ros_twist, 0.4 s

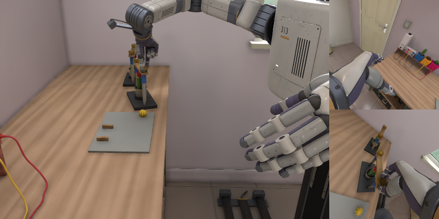R 447 -439 172, 0 0 -100, -39 -92 0, 24, tips 15 27 124, 24 65 125, 6 66 124, -10 42 58, -22 42 52. L 432 368 325, 53 -58 -62, -73 -68 1, 96, tips 15 12 123, 21 -106 124, 4 -106 125, -13 -107 122, -28 -104 102. Base. Camera 650 683 513, -22 -88 -42, -97 25 0

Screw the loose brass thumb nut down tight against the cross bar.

right_twist: {linear: {x: -0.001, y: -0.002, z: 0.001}, angular: {x: 0.00, y: 0.00, z: -0.42}}
right_gripper: {position: 0.009}
right_thumb: {thumb_x: -0.001, thumb_y: 0.000, thumb_z: -0.001}
right_index: {index_x: 0.002, index_y: 0.002, index_z: 0.002}
right_middle: {middle_x: 0.000, middle_y: 0.003, middle_z: 0.001}
right_ring: {ring_x: 0.000, ring_y: 0.000, ring_z: 0.000}
right_little: {little_x: 0.000, little_y: 0.000, little_z: 0.000}
left_twist: {linear: {x: 0.000, y: 0.000, z: 0.000}, angular: {x: 0.00, y: 0.00, z: 0.00}}
left_gripper: {position: 0.096}
left_thumb: {thumb_x: 0.000, thumb_y: 0.000, thumb_z: 0.000}
left_index: {index_x: 0.000, index_y: 0.000, index_z: 0.000}
left_middle: {middle_x: 0.000, middle_y: 0.000, middle_z: 0.000}
left_ring: {ring_x: 0.000, ring_y: 0.000, ring_z: 0.000}
left_little: {little_x: 0.000, little_y: 0.000, little_z: 0.000}
cmd_vel: {linear: {x: 0.000, y: 0.000}, angular: {z: 0.000}}
